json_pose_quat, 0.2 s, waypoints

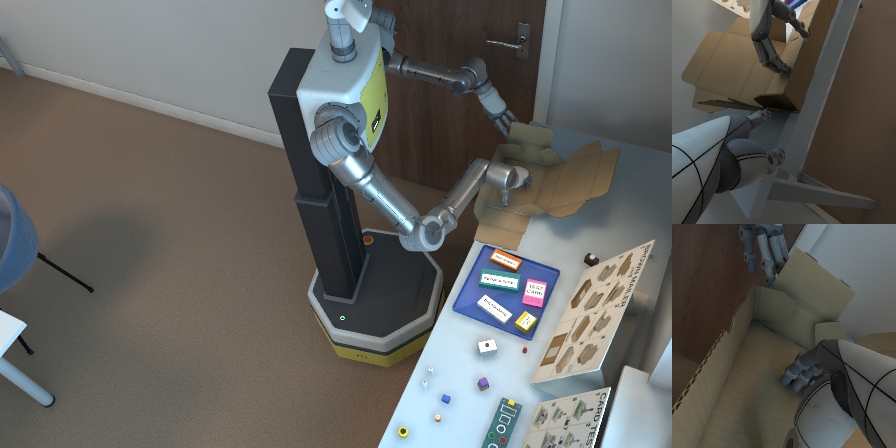R 513 129 797, 1 1 -100, 38 92 1, 85, tips 10 -2 134, 24 98 135, 6 99 135, -11 102 132. L 411 412 825, 11 24 -96, -75 66 8, 59, tips 26 -88 116, 36 -158 101, 6 -170 105, -25 -159 103. Base. Camera 620 -1324 2587, -29 54 -79, 94 29 -15
{"right": {"position": [0.513, 0.129, 0.797], "rotation": [0.004, 0.195, 0.981, 0.007], "gripper": 0.085, "thumb": [0.010, -0.002, 0.134], "index": [0.024, 0.098, 0.135], "middle": [0.006, 0.099, 0.135], "ring": [-0.011, 0.102, 0.132]}, "left": {"position": [0.411, 0.412, 0.825], "rotation": [0.102, -0.404, 0.905, 0.087], "gripper": 0.059, "thumb": [0.026, -0.088, 0.116], "index": [0.036, -0.158, 0.101], "middle": [0.006, -0.170, 0.105], "ring": [-0.025, -0.159, 0.103]}, "base": [0.000, 0.000, 0.000]}

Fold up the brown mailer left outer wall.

{"right": {"position": [0.511, 0.125, 0.783], "rotation": [0.001, 0.197, 0.980, 0.007], "gripper": 0.081, "thumb": [0.010, 0.002, 0.134], "index": [0.025, 0.099, 0.135]}, "left": {"position": [0.419, 0.403, 0.841], "rotation": [0.051, -0.366, 0.925, 0.086], "gripper": 0.060, "thumb": [0.027, -0.088, 0.116], "index": [0.037, -0.160, 0.097], "ring": [-0.025, -0.160, 0.101]}}
